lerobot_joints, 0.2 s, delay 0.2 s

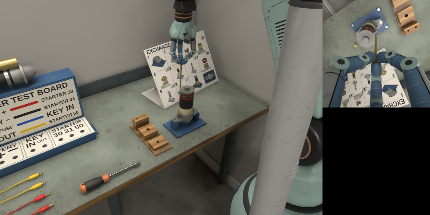R joints 5 18 92 1 64 -37, 499 -45 333, 0 0 -100, 85 52 0, 5, tips 0 -11 146, 8 5 146, -10 6 146. Torso joints 305. Base. Camera -173 501 744, 67 -45 -59, -56 -83 -1
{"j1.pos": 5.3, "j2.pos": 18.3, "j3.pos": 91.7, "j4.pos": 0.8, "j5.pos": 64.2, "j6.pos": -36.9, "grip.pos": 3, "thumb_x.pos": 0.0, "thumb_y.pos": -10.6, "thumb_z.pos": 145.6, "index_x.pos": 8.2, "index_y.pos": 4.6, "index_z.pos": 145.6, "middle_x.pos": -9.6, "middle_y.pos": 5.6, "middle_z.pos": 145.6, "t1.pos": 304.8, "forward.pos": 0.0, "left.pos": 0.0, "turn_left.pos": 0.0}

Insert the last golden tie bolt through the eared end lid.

{"j1.pos": 5.1, "j2.pos": 18.4, "j3.pos": 92.5, "j4.pos": 0.8, "j5.pos": 63.2, "j6.pos": -36.7, "grip.pos": 0, "thumb_x.pos": 0.0, "thumb_y.pos": 0.3, "thumb_z.pos": 140.2, "index_x.pos": -5.7, "index_y.pos": -2.6, "index_z.pos": 137.3, "middle_x.pos": 5.2, "middle_y.pos": -2.8, "middle_z.pos": 136.5, "t1.pos": 304.8, "forward.pos": 0.1, "left.pos": 0.1, "turn_left.pos": 0.0}
